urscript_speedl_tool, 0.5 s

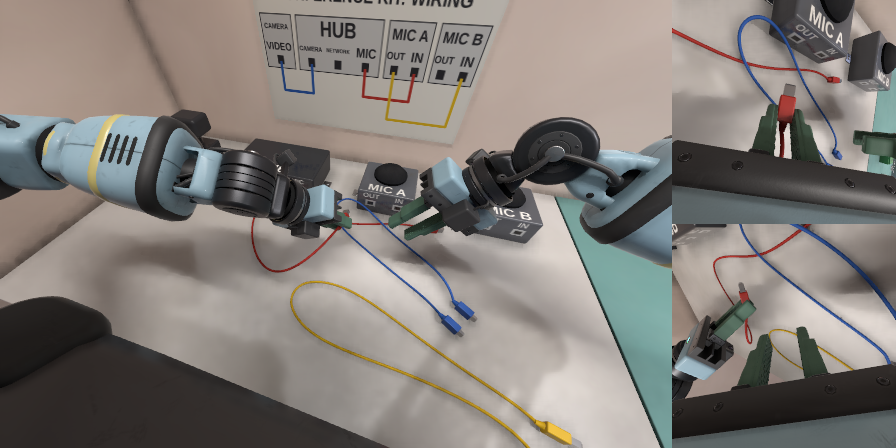R 114 315 273, -62 77 12, 76 63 -13, 30. L 9 356 317, 60 73 34, 80 -52 -29, 16. Base. Camera 437, 0 75 66, 100 0 0

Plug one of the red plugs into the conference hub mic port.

speedl(in_tool([-0.076, 0.057, -0.039, -0.45, -0.31, -0.48]), a=5) # right
rq_move(186) # right
speedl(in_tool([0.089, -0.169, -0.023, 0.64, -0.02, 0.31]), a=5) # left
rq_move(255) # left
set_base([0.000, 0.000, 0.000])
